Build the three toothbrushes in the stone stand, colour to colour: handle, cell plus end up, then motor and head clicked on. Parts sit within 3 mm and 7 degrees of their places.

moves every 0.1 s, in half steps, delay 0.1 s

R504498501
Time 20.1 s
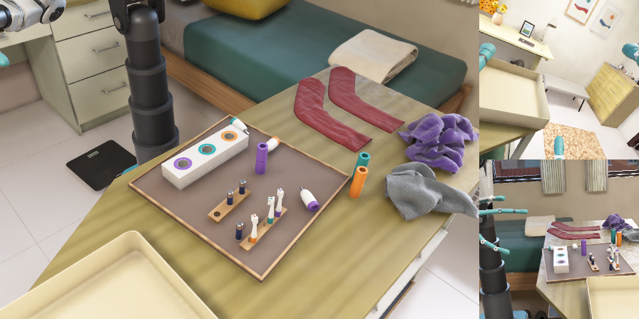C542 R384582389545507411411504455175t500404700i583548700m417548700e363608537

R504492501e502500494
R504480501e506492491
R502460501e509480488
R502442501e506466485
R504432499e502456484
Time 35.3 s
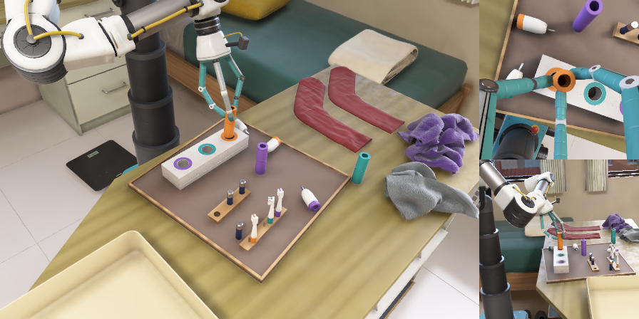C542 R497645458524594475421504438019t500486698i523508700m493507696e413584417

R499532504
R498534501i472490491m511491495
R499532498t500516495i471493492m510492496
R498528493t500517494i470494491m508493498
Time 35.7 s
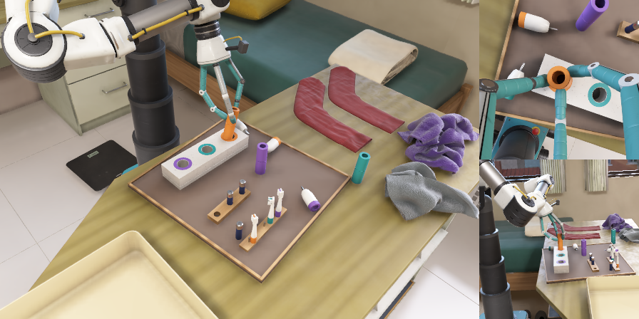C542 R498648459525594475422505438019t500484699i525503700m496505694e413584417

hold
hold
hold
R492512498m510493497
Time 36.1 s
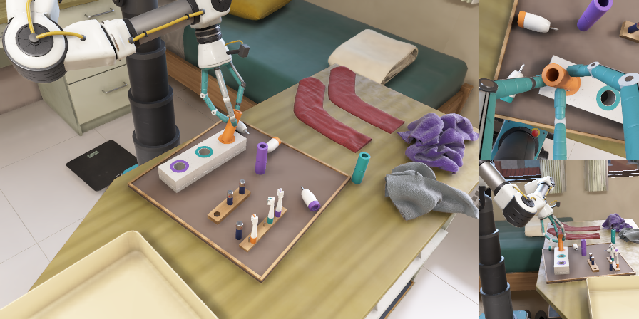C542 R498650459525594475422505438020t500483699i525503699m495505695e413584417

hold
hold
R496480499
R496454499e512478480
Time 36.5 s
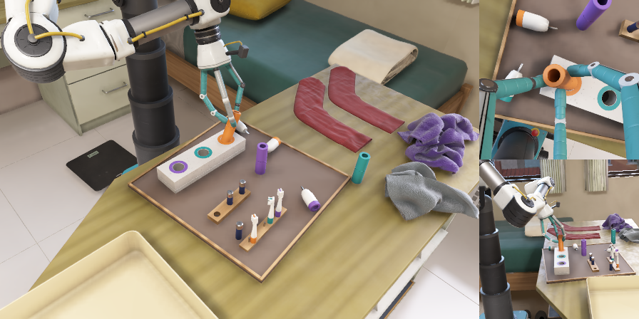C542 R498650458525594475422505438020t500484699i525503699m495505695e412584417

R496452499t500516494m511492495e514474479
Rt500514496i474486491m515490493
R498482506t500513496i477482491m518492492
Ri478480491
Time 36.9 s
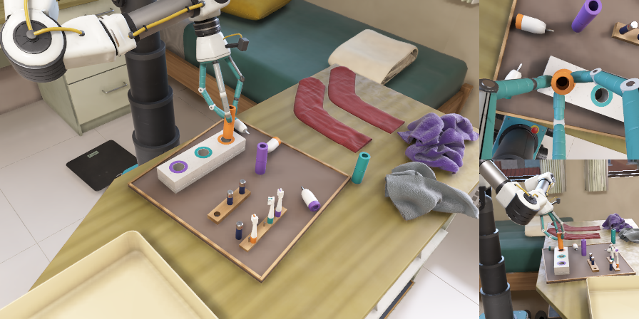C542 R497645458524594475421504438019t500486698i520511700m491505697e414581415

hold
hold
R495498495506500493500i473487490m514493493
R491498487512500485500
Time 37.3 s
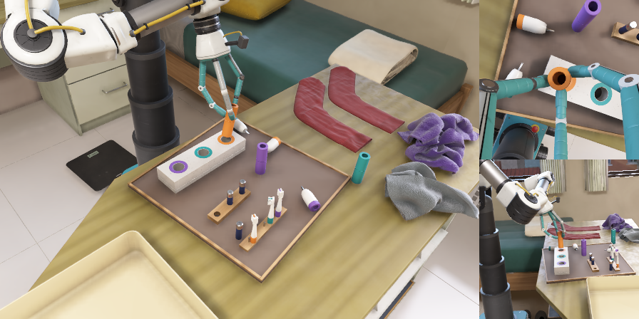C542 R497644458524594475421504438019t500485699i525505700m496506696e415581415

R485498479518500480500t500511496i475490492m510494495
R481498478519500476500t500508498i478492494m507495497
R486500484
R492504492i479490493
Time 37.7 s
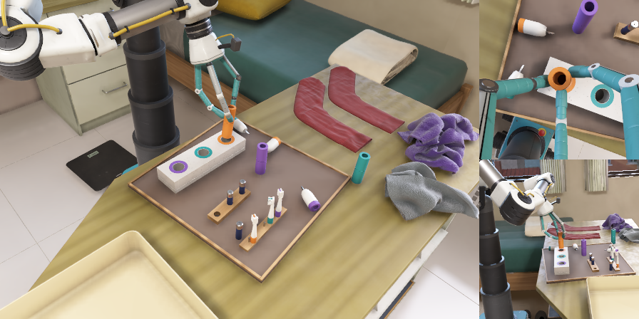C542 R496644456532593482422515439020t500485699i524506700m495507695e404579411

R498510499503500495500i480489493m509496496
R501516502
R501524502
R499530502
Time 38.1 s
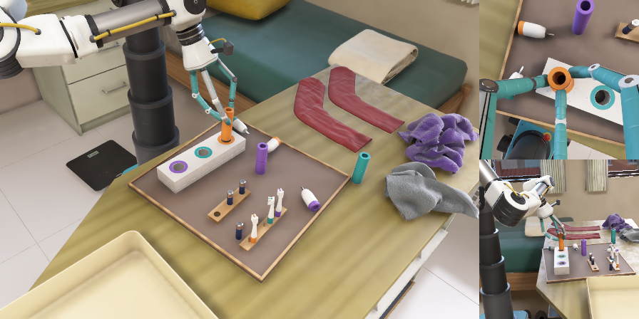C542 R495645455537592486423521440020t500484699i524506700m495506696e398578411

R499530502
R498530501t499510497i478490493m510496496
R498528499t499513496i475491492m510496496
R497524497t499516495i472493492m511496497
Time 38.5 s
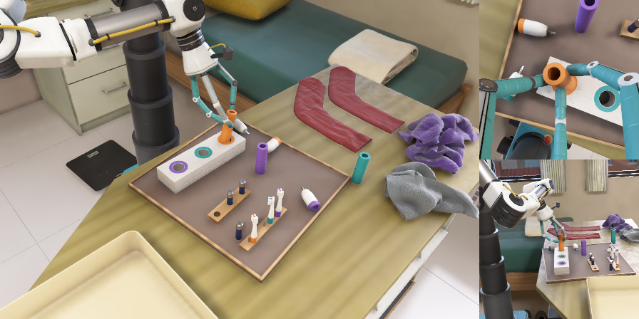C542 R496648455538592486423522440021t500482700i526501700m496505694e397579411

Rt499518494i471496492m511496496
R496518493t500520493i469498492m506494499
hold
R496516491
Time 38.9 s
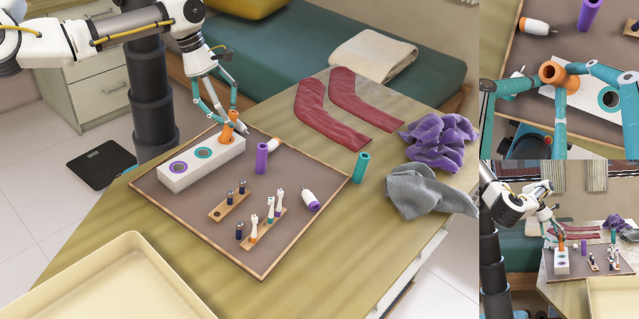C542 R496649456538591486424523439020t500481700i526499699m497504693e397579412

hold
hold
R496488491
R496462491
R498460493
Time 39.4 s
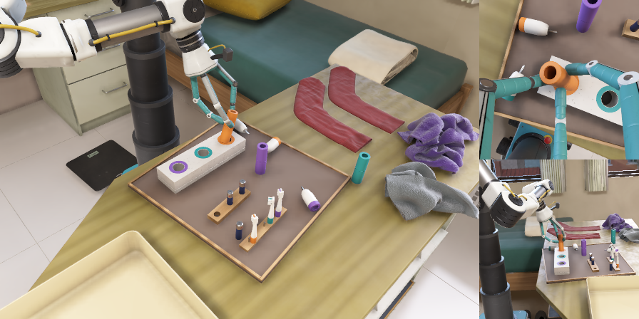C542 R495648455538591486424522439020t500482699i525502699m496505694e397579412

R498470499t500516495i473489491m513491495
Ri478481490m517492492
Ri479479490m519493492
hold
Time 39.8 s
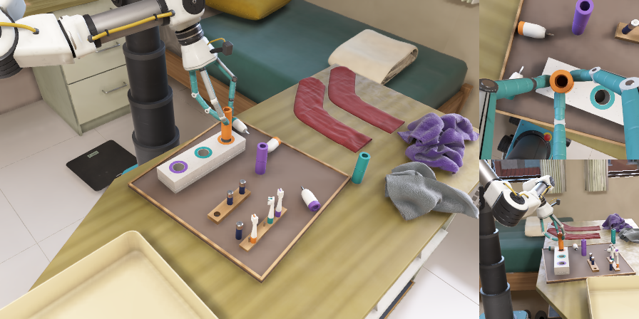C542 R495644454537592486423522440019t500485699i522508700m493506696e398578410

hold
R500498500499500496500t499509497i479490493m508495496
R497500497499500489500t499508498i478492494m506495497
R495502497499500489500
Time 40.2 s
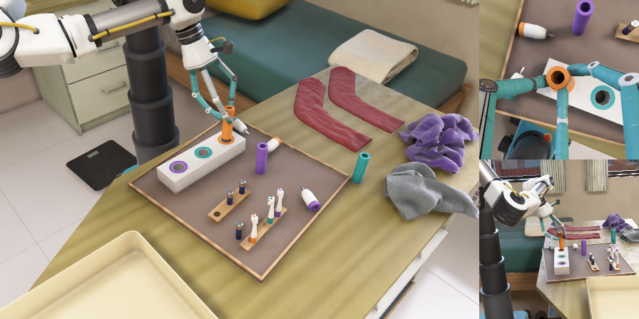C542 R495644454538592486423522440020t500485699i526503700m497507695e398578410

R496504499i477490493
R499508502
R501514502
R501524504i479489493m508496497
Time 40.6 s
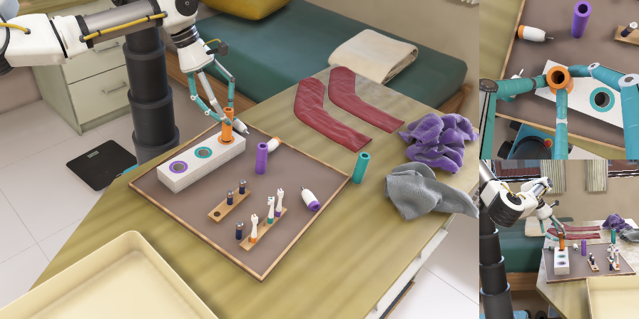C542 R495645454541590485424525440020t500484699i525504700m496507695e394577410

R499530504
R499530504
R498530501i477489492m509495496
R500530500t499511497i474491492m509494496
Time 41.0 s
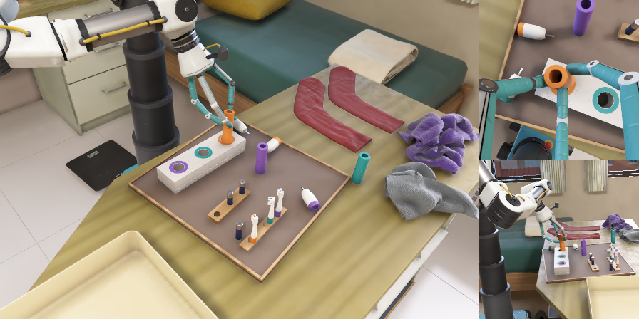C542 R495648454542589486425526440021t500484699i527500700m498507694e394578411

R499528498t499513496i471494492m509493496
Rt500517494i466501492m503492499
hold
R499520496
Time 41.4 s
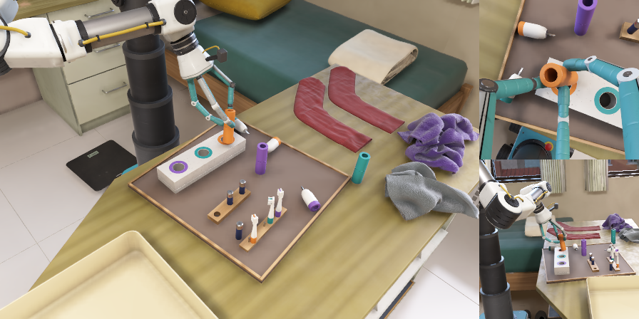C542 R495649455543589485425526440021t500486698i529496699m501506692e393579412

hold
hold
R501488496
R501464496
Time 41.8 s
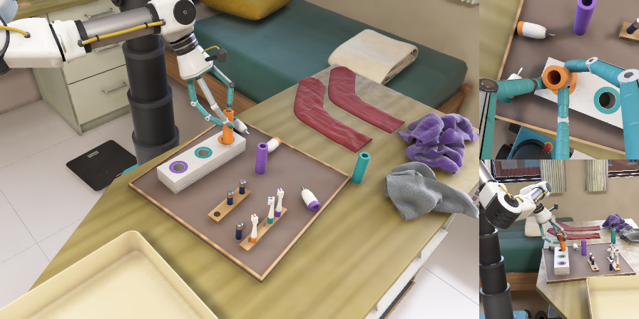C542 R495649455543589485425526440020t500487697i529497699m500507693e393579412

R501460496
R501468502t500512496i471489490m511490495
R499480504t500513496i477480490m516493494
Ri480477490m517496493
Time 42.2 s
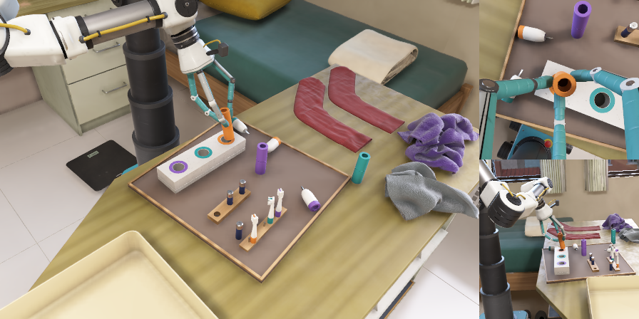C542 R495645454541590485424525440019t500487698i522509700m492506697e394577410

hold
hold
R501504504504500493500t499506498i476496494m501495500
R503510505506500487500t500505498i470505494m495492501
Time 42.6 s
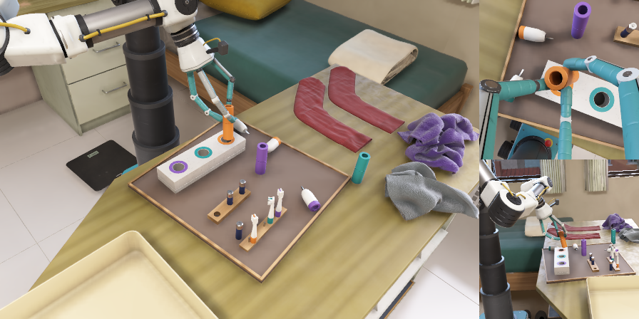C542 R495644454541590486424525440021t500491697i531495699m503510693e394577410

R501514502506500487500m495491501
R501512502505500491500t500507498i472499493m501492499
R501514502t500509497i481486493m510497497
R501518502t499510497i485481493m513501496
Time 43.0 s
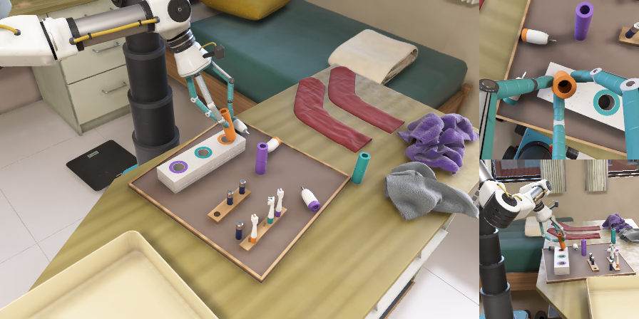C542 R495646454547588488426531441019t500487698i520511700m490505697e390577411

R501524504
R501530504t499509497i482487493m509500497
R499532504
R499532502t499509497i476491493m505496498
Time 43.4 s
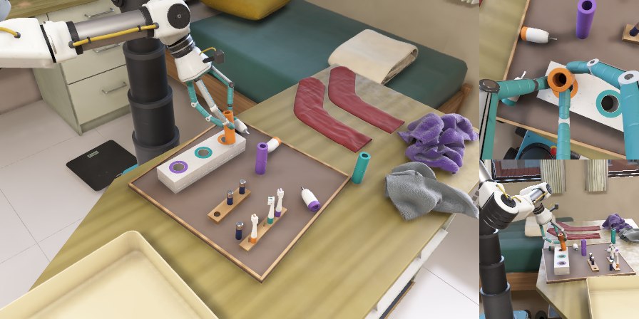C542 R496649454548587489426533441021t500489697i529500700m499510694e389578411

R498532499t499509497i472492492m505494498
R501528498t500511497i464501492m502489499
R501524498
Rt500509498i464504493
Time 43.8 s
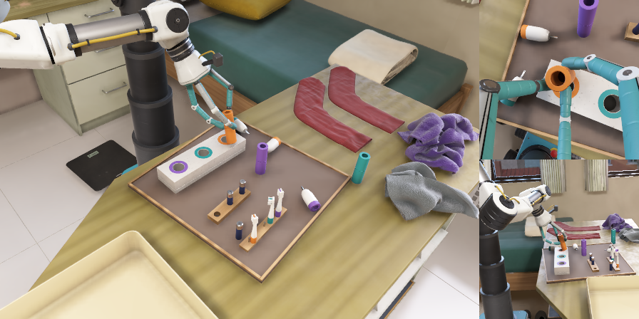C542 R496651455549587488427533441020t500492696i531493698m503509693e388579412

hold
hold
R501490496
R501464496
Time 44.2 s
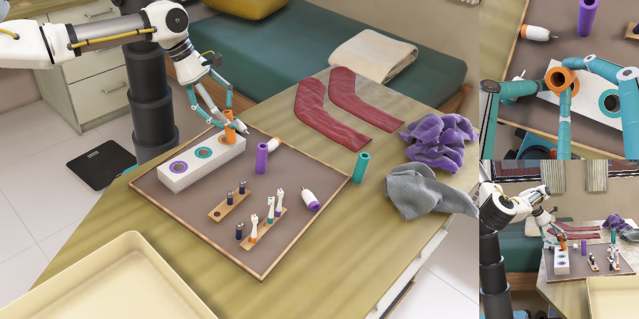C542 R496651455549587488427533441019t500492696i530493698m502508693e388579412

R501460496
hold
Rt500509496i470490490m510493495
Rt500509496i476483490m513497494
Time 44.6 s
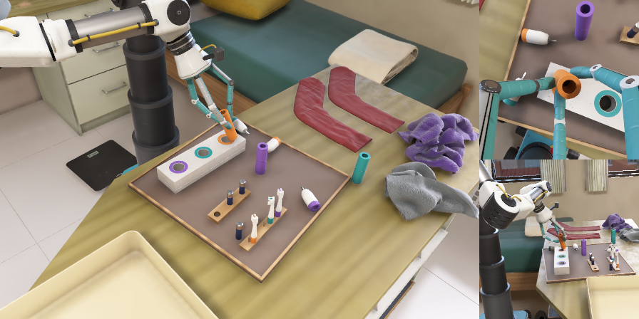C542 R496646454547587489426532441018t500490698i524509701m492505697e389577411

Rt500507497i480482491m511501496
Rt500506498i480487493m508502498
R501498502499500502500m505499499
R503496505495500511500m504497499e530498496
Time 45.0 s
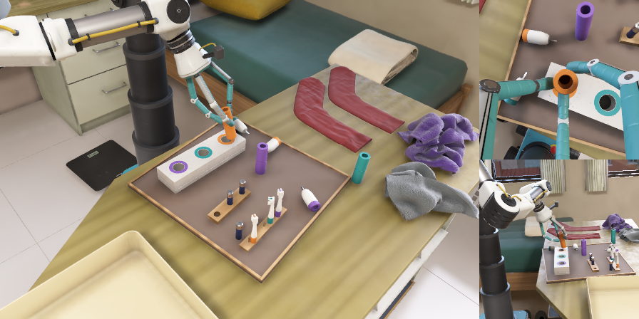C542 R496646454547588489426532441019t500491697i529501700m497509695e389577411

R504496507492500523500
R508496510488500530500
R508498510486500536500
R508500510486500538500
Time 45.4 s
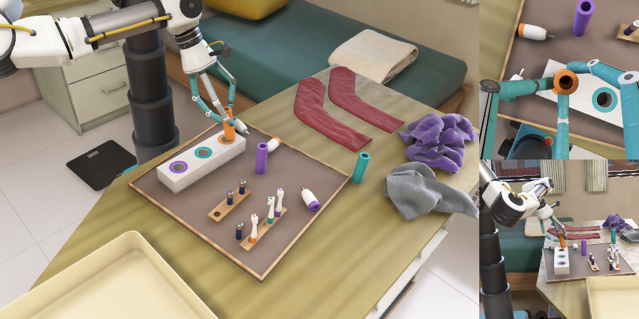C542 R496646454538591485423522440019t500490697i529501700m497509696e396578411

R508500510488500536500
R506502510491500527500
R502506507i477492493m506498498
R499512504
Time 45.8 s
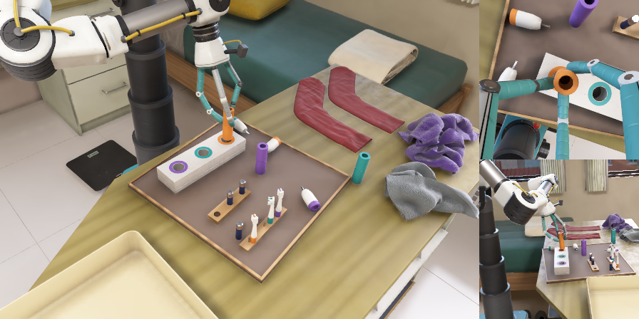C542 R496647455521596479421504439019t500490697i529501700m497509696e411580413

R497516503
R499524502
R499530502
R499532502t499504499
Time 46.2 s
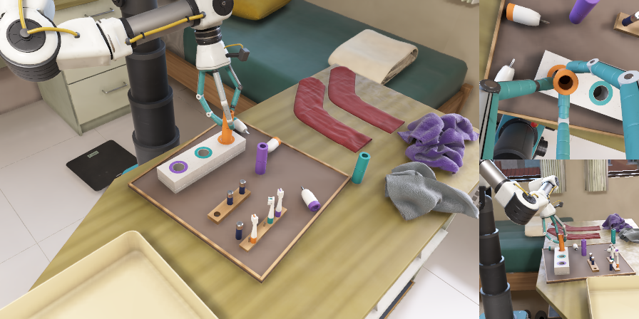C542 R495649455520596479421503439019t500491697i529500700m498509695e412581414

R500534500t500506499i469501493m501491499
R501534498t500507498i467502493m501489499
R501526496t500510497i464501492m504489498
hold
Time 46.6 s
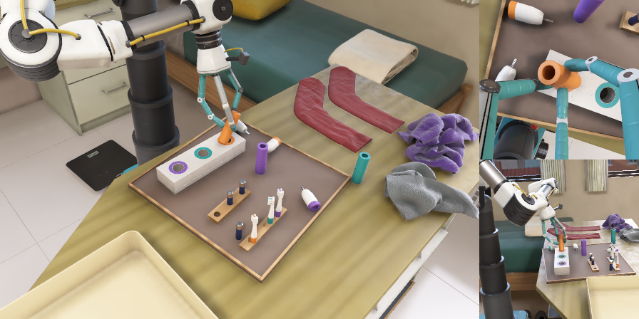C542 R496652456520596479421503439019t500489698i530497699m498506694e412582415

R495514497i465500491
hold
hold
R497476497
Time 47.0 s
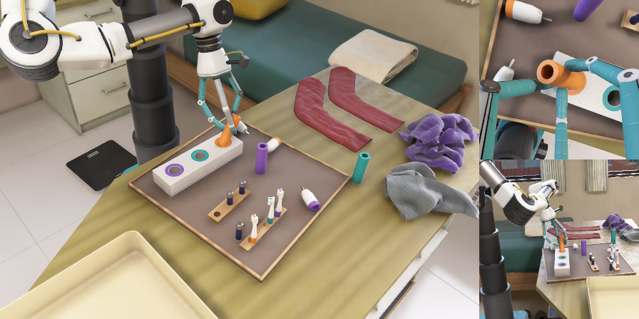C542 R496654456520596479421503439019t500489698i530497699m497506694e412582415

R497450497
R497448497
R498462501
Rt500502499i476492493m505501498
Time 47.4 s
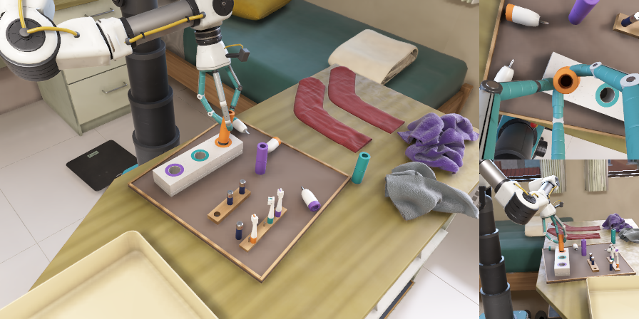C542 R495648455520596479421503439016t500492697i526508701m493501696e412580414

Ri480486493m507505499
Rt500503499i481484493m507507499
Rt500505499i480485493m508506499
R499498502
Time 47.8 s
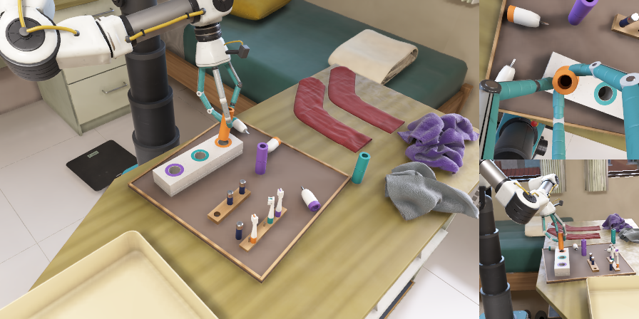C542 R495647455520596479421503439017t500491697i528504700m494504696e413580413

R497500497505500491500t500503499i476490493m506500498
R492500490509500482500i473500494m501496499
R486502484515500475500t500500499i474501495m499497500
R484502483516500473500i476499495m500499500
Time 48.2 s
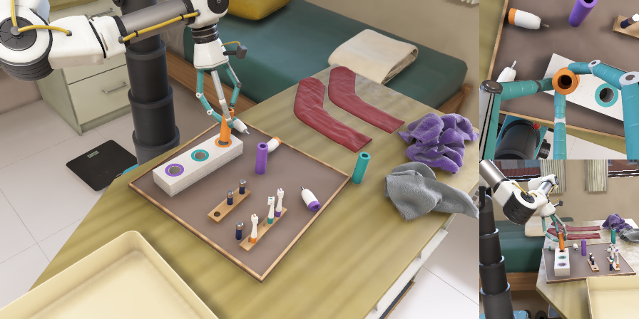C542 R495647454524595481421508439016t500492697i527506701m493503696e410580413

R489500489512500478500t500503499i481488494m507503499
Rt500505498i483482493m509506498
Rm510506498
R501498502
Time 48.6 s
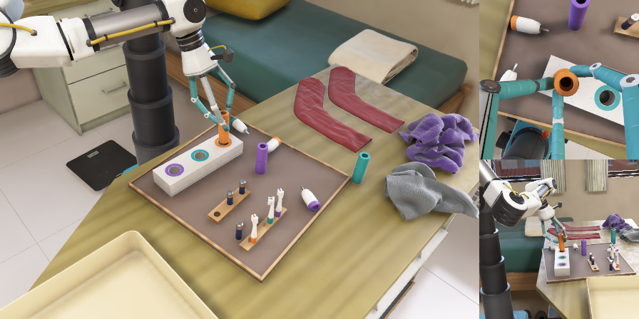C542 R494647452535593487423521440017t500491697i527505701m493504696e397577410

Rt500503499m506500498
Ri472499494m503495499
hold
hold
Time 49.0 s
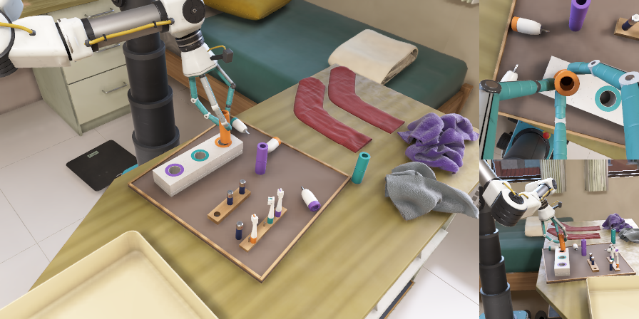C542 R494647453535593487423521440016t500492696i527506701m493504696e396577410

Rt500504499i478488493m508501497
R499498502t500505499i482483493m510505498
hold
hold
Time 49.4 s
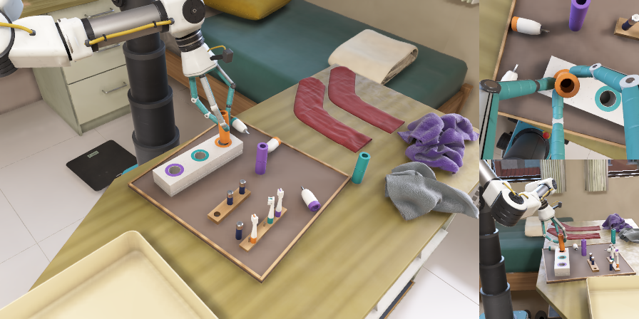C542 R494648452535593487423521440017t500491697i527505701m493504696e396577410

hold
R502500501506500510500t500502499i479494494m504499498
R502500501510500517500t499500500i480496495m502498499
R504498501510500517500t500499500i480497495m501498499
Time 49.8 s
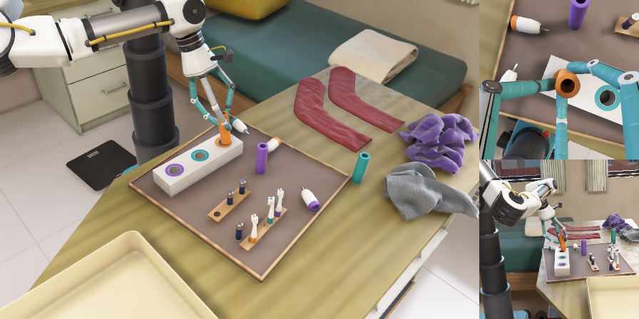C542 R494648452533594488422520440017t500493696i528501700m495507696e396577410

R501498502
Rt500503499i482495495m505498498
Rt500505498i482493495m509498497
Rt499506498i482492495
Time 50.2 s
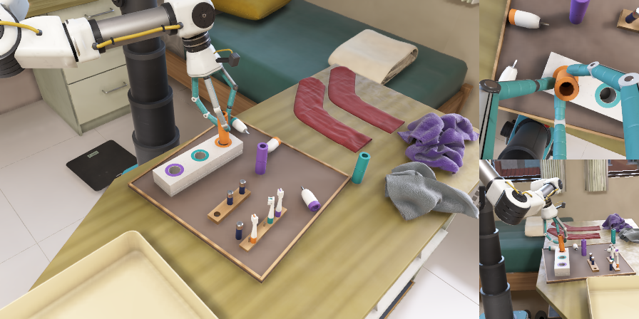C542 R494648453527596492421518441018t500491697i526503700m492506697e400576410

Rm509497497
Rt499504499i481493495m508496497
R497498503t499504499i480495495m507494497
R495498503
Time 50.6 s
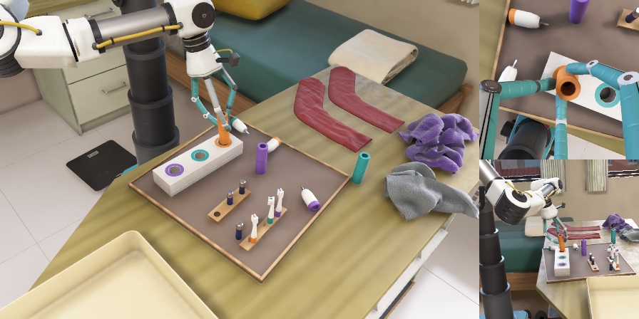C542 R494648452527596492421517441017t500492696i527501700m494507697e400576409

R495502503
R497508503
hold
Rt499504499i482495496m506496497
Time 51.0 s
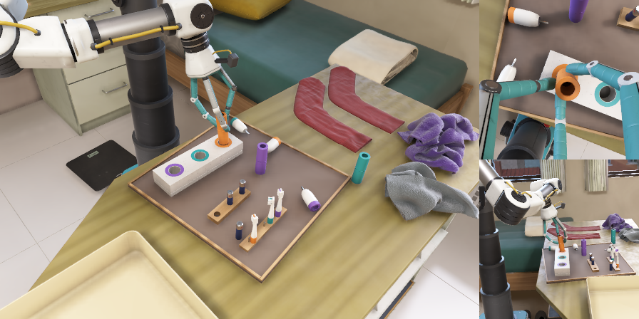C542 R493649452527596492421517441017t500492697i527501700m493506697e399576410

hold
hold
R503502503500500506500t499503499i483497496m505496498
R505504503501500511500t499503499m504497498
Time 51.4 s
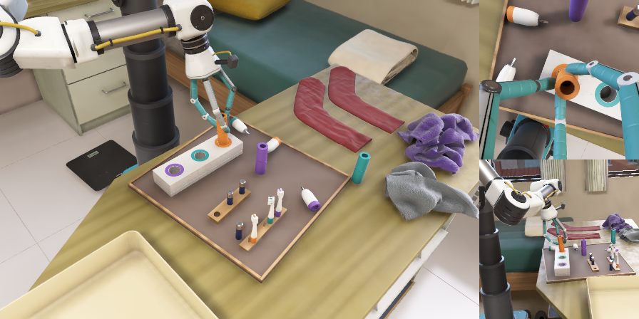C542 R493649453527596492421517441017t500491697i527502701m493506696e399577410

R510510503502500515500t499502499i484497496
R510516503502500515500t499503499
R508522502t499504499i484495496m506497498
R503524503t499505498i483493495m508496497
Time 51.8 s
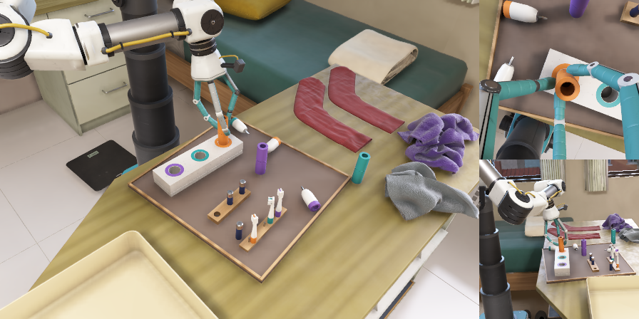C542 R494651453520598493420512441017t500491697i526503701m492505697e403577410

R501520502t499506498i482493495
Rt499505498
R499506502t499505498i482494495
hold
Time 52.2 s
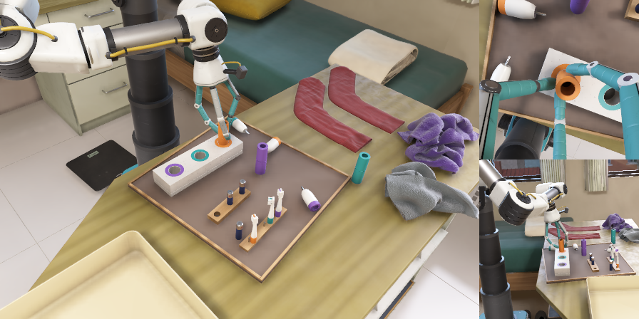C542 R494654453519598493420511441017t500491697i526502701m493506696e405578411

hold
hold
Rt499505499
Rt499505499
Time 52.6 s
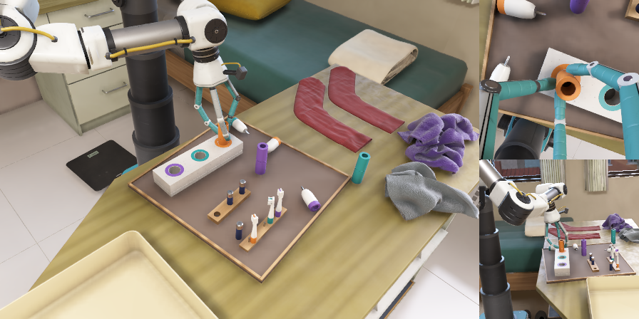C542 R494655453519598493420511441017t500492697i526502701m493506696e405579411

Rt499504499i486495497m506497498
R502498501t500501499i495498499m502499499
R501500498t500499500i501500500m499500500
R502500494i501501500m499501500
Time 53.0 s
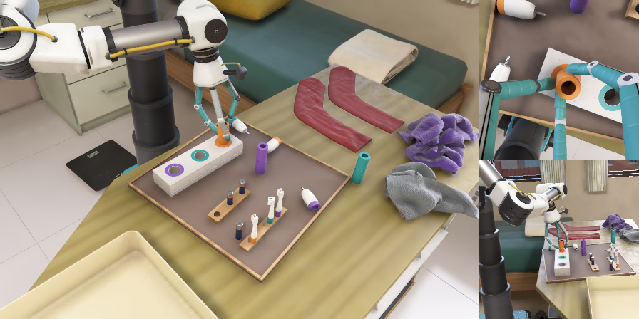C542 R494655452519598493420511441018t500491697i527503701m493506697e404579411

R502500494t500498500m498501500
R502498492t500497500i501501500m498501500
R502498492t500492500i502504499m493504501
R502498492t500482502i504509499m485509502
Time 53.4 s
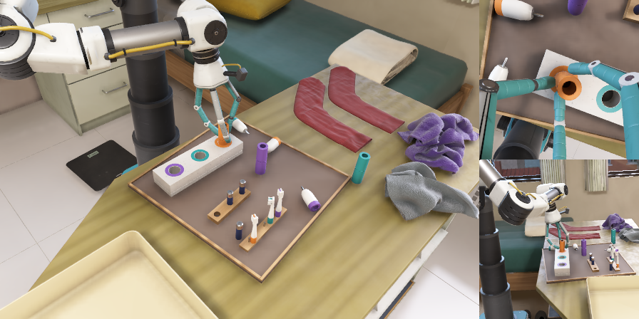C542 R494655451519598493420511441023t500488697i529504701m490507697e404578411

R500494494t500485502i500509499m483510502
R501476498i497506500m490505502
R500452500i495502500m498500501
R502424501500502500500i497501499
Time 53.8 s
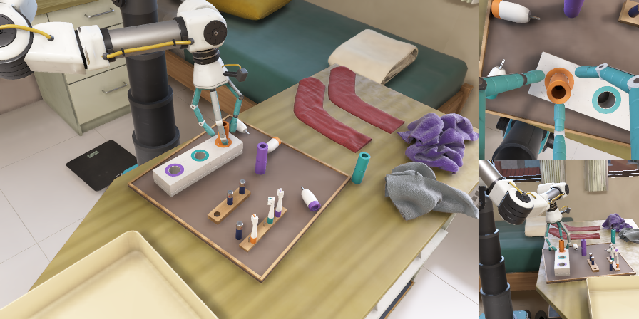C542 R494654450519598493420511441048t500471699i528514700m473516699e404578410

R502410494i498501499m501499500
R512414470499506502500
R521434439499510502500
R534468406499516502500
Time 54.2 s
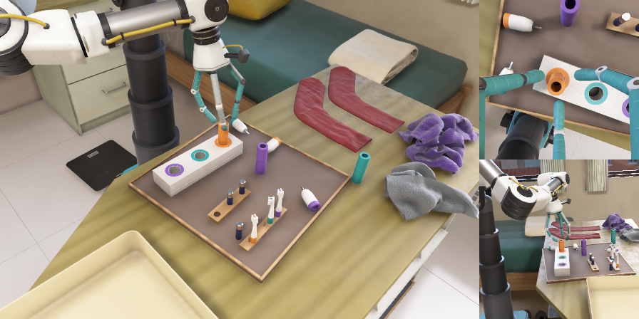C542 R495641448519598493419511443046t500471699i526515699m475515699e405574408

R543498381499518502500
R546524369499520502500
R546542367498520499500
R541554380498518499500
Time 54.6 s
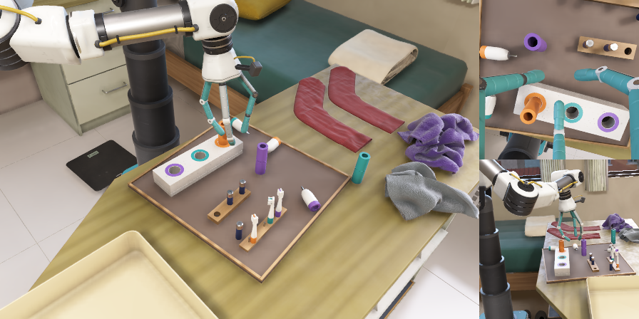C542 R501641429516598492414510451046t500471699i526515699m475515699e406569405

R534558397498516499500
R523554430498512499500
R515546461
R506530485
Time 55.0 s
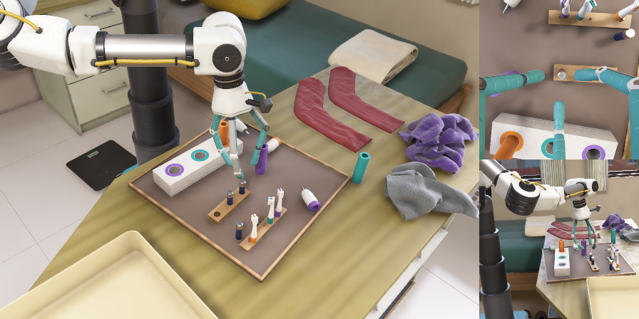C542 R506650414515598490410510458046t500471699i526515699m475515699e408570405

R503516497
hold
hold
hold
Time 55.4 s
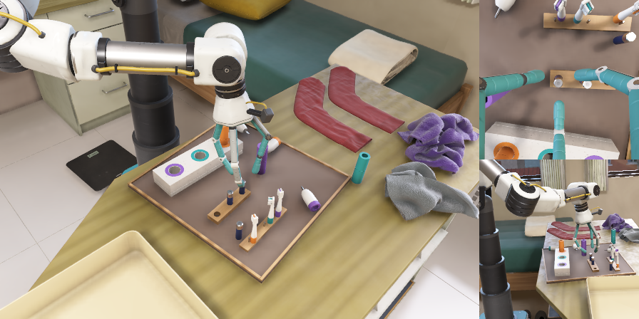C542 R507653412516598489409510459046t500471699i526515699m475515699e408571406

hold
R499514504t500502500i498499500m502499500
R498528506500502500500t500507500i493496500m507496500
R498538506t500511500i490494500m510494500
R500534506t500511500i490494500m510494500
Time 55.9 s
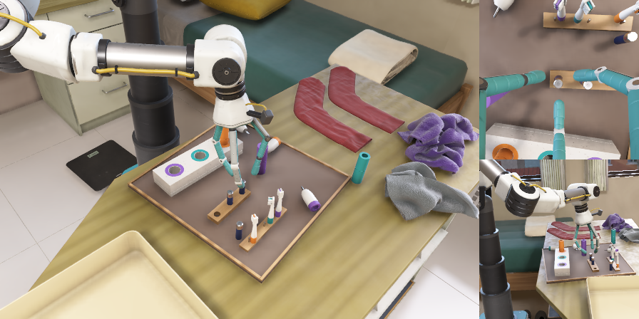C542 R507655412516598489409510459040t500474699i523513699m477513699e408571406

R501522502t500511500i490494500m510494500
R499510502t500502500i497498499m504498499
Rt500506498i491495497m509495497
Rt500503500i497498500m502499500
